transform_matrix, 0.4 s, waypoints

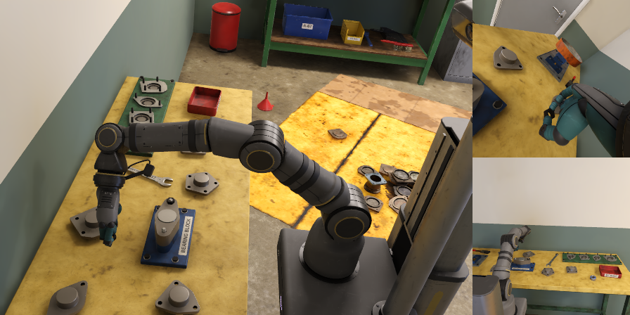R 568 94 75, -1 3 -100, 1 100 3, 6, tips 14 25 91, 15 50 92, 6 38 52. Base. Camera 355 809 836, -4 -81 -58, -99 -3 11
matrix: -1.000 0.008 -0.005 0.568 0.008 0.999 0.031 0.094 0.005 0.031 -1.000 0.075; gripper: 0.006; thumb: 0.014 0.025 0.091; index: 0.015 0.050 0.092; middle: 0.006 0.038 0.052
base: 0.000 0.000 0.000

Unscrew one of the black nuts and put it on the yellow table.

matrix: -0.966 0.260 0.007 0.577 0.260 0.965 0.035 0.097 0.002 0.036 -0.999 0.012; gripper: 0.000; thumb: 0.014 0.035 0.086; index: 0.017 0.041 0.086
